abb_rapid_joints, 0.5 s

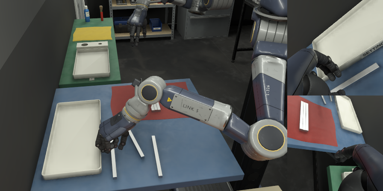R joints 88 70 -75 101 101 -84 -50, 395 -331 149, 0 0 -100, 51 86 0, 96, tips 15 -12 123, 24 105 124, 6 106 125, -10 40 66, -22 39 60. L joints 62 53 -81 97 35 -69 32, 541 269 48, 0 0 -100, -100 -4 0, 24, tips 15 -28 124, 23 -66 125, 6 -67 126, -10 -40 66, -21 -39 60. Torso joints 607. Base. Camera 518 852 630, -10 -82 -56, -99 12 0
T_ROB_R: MoveAbsJ [88.4,69.7,-74.7,101.0,100.8,-84.1,-49.5], vmax, fine, tool0;
T_ROB_R: g_MoveTo 96.0;
T_ROB_R: Set_thumb [15.1,-12.3,123.0];
T_ROB_R: Set_index [23.9,105.4,124.4];
T_ROB_R: Set_middle [6.1,106.3,125.3];
T_ROB_R: Set_ring [-10.1,40.0,65.9];
T_ROB_R: Set_little [-21.6,39.1,59.8];
T_ROB_L: MoveAbsJ [62.2,53.0,-80.6,96.8,34.6,-69.2,31.7], vmax, fine, tool0;
T_ROB_L: g_MoveTo 23.6;
T_ROB_L: Set_thumb [15.0,-27.5,124.1];
T_ROB_L: Set_index [23.3,-65.7,125.1];
T_ROB_L: Set_middle [6.5,-66.5,125.6];
T_ROB_L: Set_ring [-9.8,-40.4,66.1];
T_ROB_L: Set_little [-21.4,-39.3,59.5];
Set_torso [606.8];
Set_base [0.0,0.0,0.0];

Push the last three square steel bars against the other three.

T_ROB_R: Set_thumb [14.9,-12.0,123.1];
T_ROB_R: Set_index [23.1,105.6,124.2];
T_ROB_R: Set_middle [6.0,106.3,125.3];
T_ROB_R: Set_ring [-10.2,40.0,65.9];
T_ROB_R: Set_little [-21.3,39.2,59.8];
T_ROB_L: MoveAbsJ [62.5,49.6,-82.7,94.0,31.4,-65.4,31.2], vmax, fine, tool0;
T_ROB_L: g_MoveTo 19.5;
T_ROB_L: Set_thumb [14.9,-32.0,124.3];
T_ROB_L: Set_index [23.4,-62.8,125.1];
T_ROB_L: Set_middle [6.5,-61.6,125.7];
T_ROB_L: Set_ring [-9.8,-40.5,66.2];
T_ROB_L: Set_little [-21.2,-39.3,59.6];
Set_base [-0.3,-0.2,0.0];
